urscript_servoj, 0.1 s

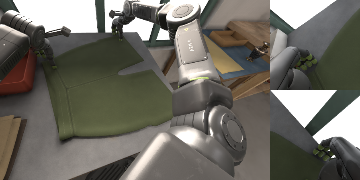R joints -58 129 43 48 121 -39 0, 675 -558 15, -2 0 -100, 98 -21 -2, 64, tips 16 9 124, 21 87 125, 4 89 125, -12 86 121, -27 85 110. L joints 97 -15 -75 40 50 -67 41, 674 -157 15, -2 1 -100, -96 28 2, 67, tips 15 -7 124, 21 -89 126, 4 -91 125, -12 -87 121, -28 -88 109. Torso joints 139. Base. Head -48 45. Camera 161 -63 422, 29 -53 -80, -73 -67 17
servoj([-1.0088, 2.2482, 0.7566, 0.8345, 2.1034, -0.6889, 0.0061]) # right
rq_move(84) # right
set_thumb([0.016, 0.009, 0.124]) # right
set_index([0.021, 0.087, 0.125]) # right
set_middle([0.004, 0.089, 0.125]) # right
set_ring([-0.012, 0.086, 0.121]) # right
set_little([-0.027, 0.085, 0.110]) # right
servoj([1.6858, -0.2659, -1.3128, 0.6992, 0.8749, -1.1717, 0.7167]) # left
rq_move(76) # left
set_thumb([0.015, -0.007, 0.124]) # left
set_index([0.021, -0.089, 0.126]) # left
set_middle([0.004, -0.091, 0.125]) # left
set_ring([-0.012, -0.087, 0.121]) # left
set_little([-0.028, -0.088, 0.109]) # left
set_torso([0.139])
set_base([0.000, 0.000, 0.0000])
set_head([-0.8430, 0.7850])

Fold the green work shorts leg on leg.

servoj([-1.0204, 2.2550, 0.7634, 0.8128, 2.1198, -0.7250, -0.0113]) # right
rq_move(206) # right
set_thumb([0.018, 0.043, 0.118]) # right
set_index([0.021, 0.068, 0.124]) # right
set_middle([0.004, 0.076, 0.124]) # right
set_ring([-0.012, 0.082, 0.121]) # right
set_little([-0.028, 0.084, 0.109]) # right
servoj([1.7046, -0.2654, -1.3636, 0.6894, 0.9376, -1.1667, 0.7200]) # left
rq_move(121) # left
set_thumb([0.015, -0.010, 0.124]) # left
set_index([0.021, -0.085, 0.126]) # left
set_middle([0.004, -0.085, 0.125]) # left
set_ring([-0.012, -0.084, 0.121]) # left
set_little([-0.028, -0.086, 0.109]) # left
